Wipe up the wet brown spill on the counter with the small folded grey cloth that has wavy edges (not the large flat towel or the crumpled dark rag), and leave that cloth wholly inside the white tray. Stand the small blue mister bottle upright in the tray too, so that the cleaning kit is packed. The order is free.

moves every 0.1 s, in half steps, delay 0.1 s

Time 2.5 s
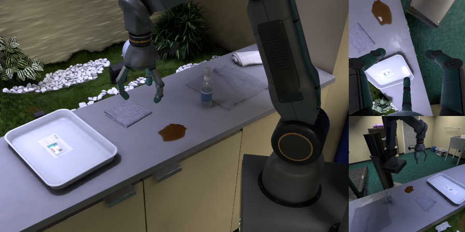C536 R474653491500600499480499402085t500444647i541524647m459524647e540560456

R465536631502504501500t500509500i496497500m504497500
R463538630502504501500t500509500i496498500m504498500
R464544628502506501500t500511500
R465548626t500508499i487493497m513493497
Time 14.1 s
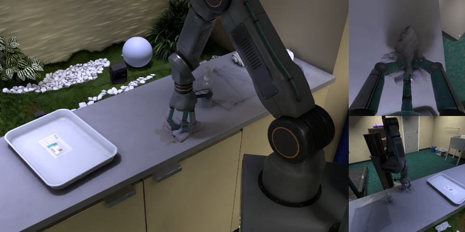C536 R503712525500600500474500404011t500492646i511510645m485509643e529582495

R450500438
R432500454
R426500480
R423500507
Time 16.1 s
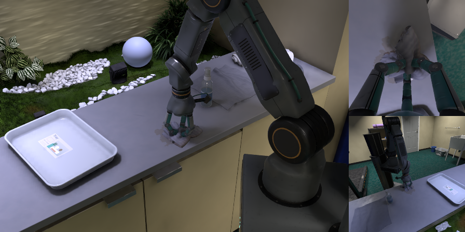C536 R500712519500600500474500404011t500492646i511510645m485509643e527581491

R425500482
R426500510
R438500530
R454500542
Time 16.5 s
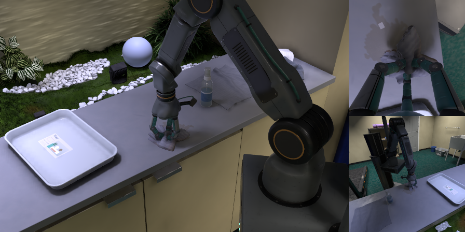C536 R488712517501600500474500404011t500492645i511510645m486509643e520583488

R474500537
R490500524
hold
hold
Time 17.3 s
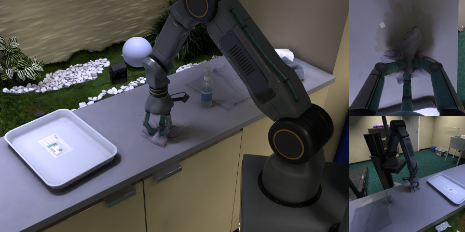C536 R484712522500600500474500404011t500492645i511510645m486509643e518587490

R501484503
R501466503
R501438503
R500416500
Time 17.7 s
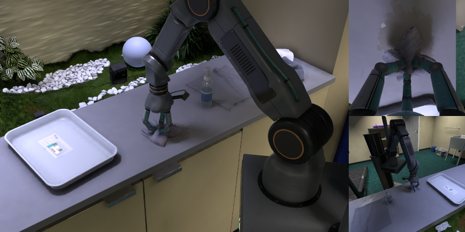C536 R484708522500600500474500404011t500492645i511510645m486509643e520584489

R488400497501500503500
R470400494
R436422486501500507500
R403448483502500510500
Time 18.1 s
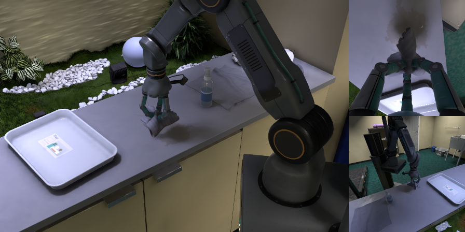C536 R479692521498600501474500403011t500492646i511510645m486509643e524577482

R377476477504500512500
R366490474505500513500
R362498473505500515500
R362500473505500515500
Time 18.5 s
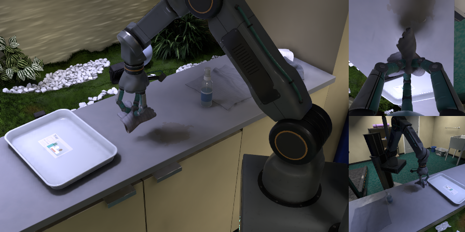C536 R460689518493600503474501403011t500492646i511510645m485509643e518580480

R363502475505500515500
R361502474506500516500
R361502474506500516500
R361500474506500518500
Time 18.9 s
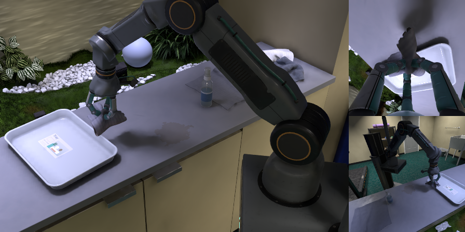C536 R433690514485599506474502403011t500492646i511510645m486509643e504591477

R363500475504500517500
R365500476504500517500
R371502477505500515500
R381502479505500515500
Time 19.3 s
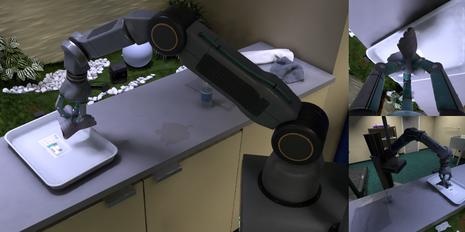C536 R410690510477597509474502404011t500492646i511510645m486509643e493604475

R407500483504500512500
R434500487502500510500
R464498494
R484498498
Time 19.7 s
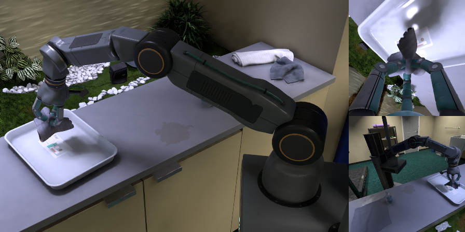C536 R396690508472595510474503404011t500492646i511510645m486509643e486617473

hold
hold
hold
hold
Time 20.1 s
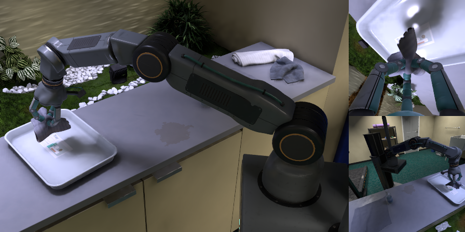C536 R396690508471595510474503404011t500492646i511510645m486509643e486618473

hold
R501496503
hold
hold
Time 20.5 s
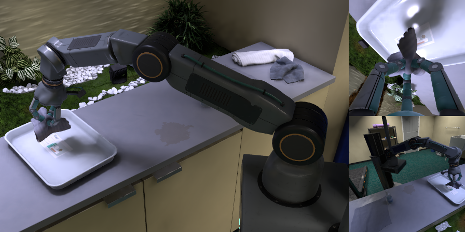C536 R396690508471595511474503404011t500492646i511510645m486509643e486618473

R502498501
hold
hold
R502510501
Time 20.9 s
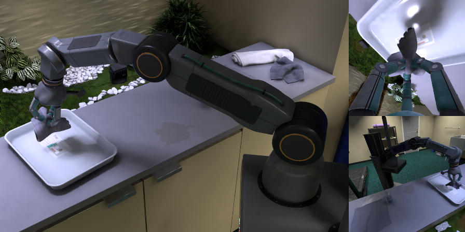C536 R396690508471595511474503404011t500492646i511510645m486509643e486618474

R502524501
R502548501
R502562501
R503568499
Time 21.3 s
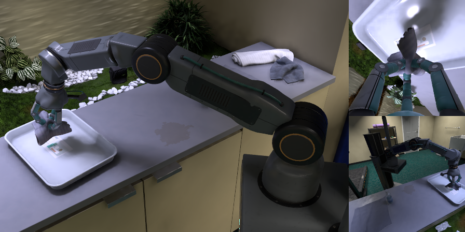C536 R396695508471595510474503404011t500492646i511510645m486509643e486619474

R503562499
R501550498
R500538500
hold
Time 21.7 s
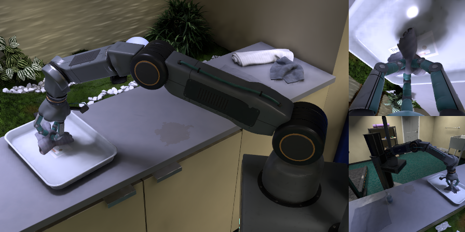C536 R396706508471595510474503404011t500492646i511510645m486509643e484624474

R502508501
hold
hold
hold
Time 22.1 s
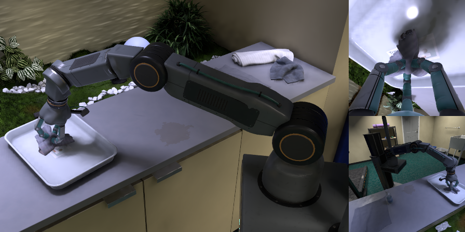C536 R396708508471595510474503404011t500492646i511510645m486509643e484625474

hold
hold
hold
hold
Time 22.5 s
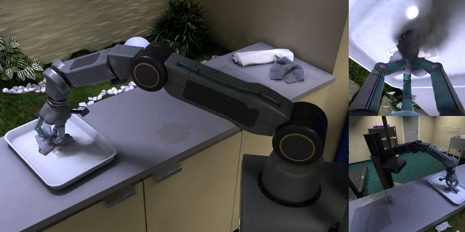C536 R396708508471595510474503404011t500492646i511510645m486509643e484625474

hold
hold
hold
hold
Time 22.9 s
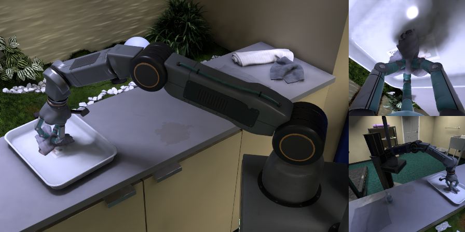C536 R396708508471595510474503404011t500492646i511510645m486509643e484625474

Rt500528479i468478471m528483477
Rt500507493i485488489m512492492
Rt500472502i519507502m483509503
Rt500457502i538518502m466519503
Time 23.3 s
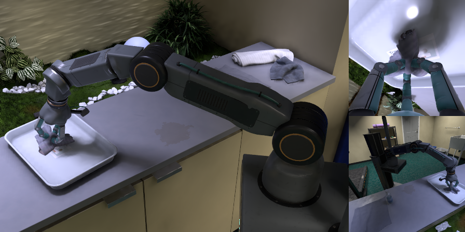C536 R396708508471595511474503404016t500486645i513509645m483509643e484625474

Rt500457501i542522501m462523502
Rt500469498i530517499m474516500
Rt500487499i512507499m490506500
Rt500496500i502501500m499501500
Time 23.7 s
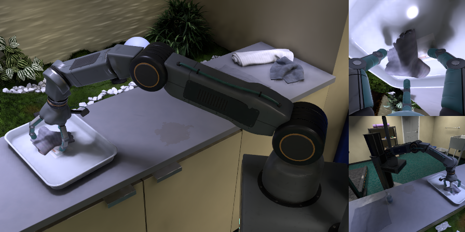C536 R396708508471595511474503404100t500443646i551529646m449529646e484625474

hold
Rt500501500
hold
Ri499500500
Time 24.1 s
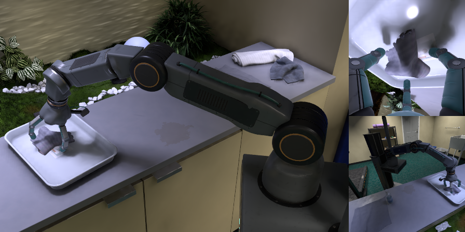C536 R396708508471595511474503404101t500442647i551529647m450529647e484625474

hold
hold
R501482498t500504500i496497500m504497500
R501464498
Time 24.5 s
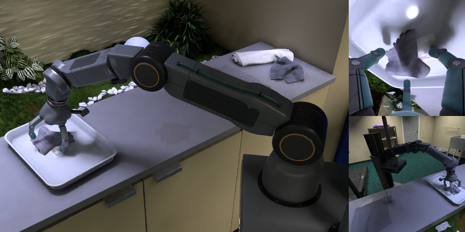C536 R396708508471595511474503404100t500442647i550529647m450529647e484625474

R500434500t500504500i496497500
R504412502t500501500i496498500m504498500
R511394505t500512499i482490498m518490498
R522388509501502498500t500502500i494497500m506497500
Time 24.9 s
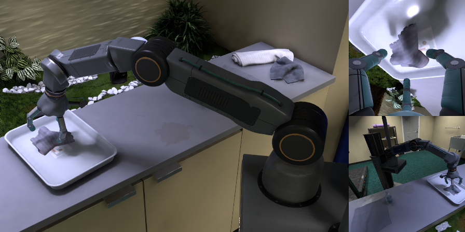C536 R396695508471595511474503404084t500448647i543525646m457525646e486619474

R547396522499504497500t500499500i503502500m497502500
R572410536498508495500
R598436550497510492500
R614456559495510491500
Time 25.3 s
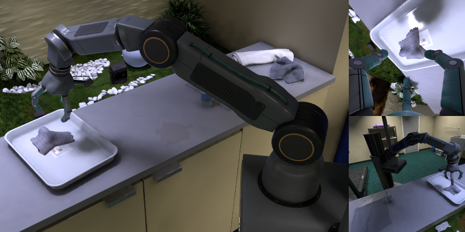C536 R406680513473596511470503405088t500447647i545526647m455526646e494604475

R622474560493510491500
R626478561493512491500
R626480561494512489500
R626480561496512490500
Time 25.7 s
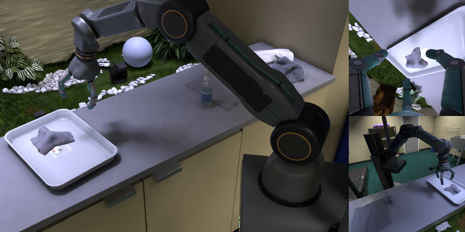C536 R424676522478597509465501406089t500447647i545526646m455526646e502594479

R625482563496512490500
R625482563496512490500
R625482563496510490500
R624482561494510489500
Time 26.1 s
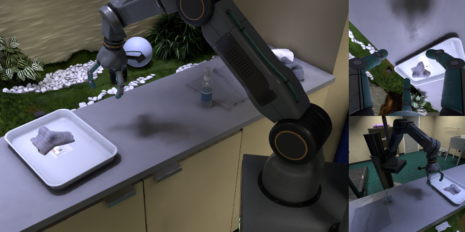C536 R446673533484598508459500409089t500447647i545526646m455526646e514585483

R624480561495512491500
R624480561495512491500
R625482563496512490500
R623482562494512489500
